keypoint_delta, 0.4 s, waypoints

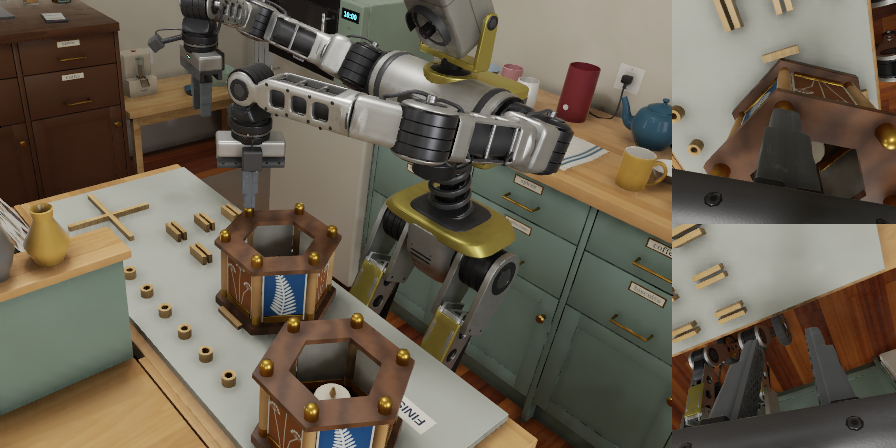R -235 503 1245, 0 100 0, -52 0 86, 34. L -105 559 973, -1 100 0, 98 1 19, 0. Base. Camera 735, 4 52 85, 100 -8 0

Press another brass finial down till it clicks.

R499500499500500501500500501 L548487509503501501503501501 B500500500
